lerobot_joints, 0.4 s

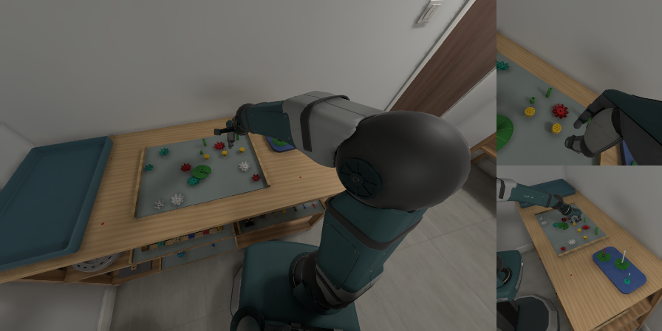R joints -33 9 114 19 19, 494 307 125, -6 19 -98, 95 30 0, 8, tips 15 31 125, 16 64 126, 6 44 74. Torso joints 492. Camera 14 181 615, 60 6 -80, 10 -99 0
{"j1.pos": -32.6, "j2.pos": 8.6, "j3.pos": 113.8, "j4.pos": 19.2, "j5.pos": 19.0, "grip.pos": 9, "thumb_x.pos": 15.3, "thumb_y.pos": 30.6, "thumb_z.pos": 124.9, "index_x.pos": 15.5, "index_y.pos": 63.9, "index_z.pos": 125.6, "middle_x.pos": 5.8, "middle_y.pos": 43.8, "middle_z.pos": 74.0, "t1.pos": 491.6}

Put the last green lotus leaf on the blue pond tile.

{"j1.pos": -38.3, "j2.pos": 10.8, "j3.pos": 112.9, "j4.pos": 19.1, "j5.pos": 23.9, "grip.pos": 28, "thumb_x.pos": 15.3, "thumb_y.pos": 17.8, "thumb_z.pos": 124.7, "index_x.pos": 15.2, "index_y.pos": 76.2, "index_z.pos": 125.7, "middle_x.pos": 5.8, "middle_y.pos": 43.7, "middle_z.pos": 74.0, "t1.pos": 491.6}
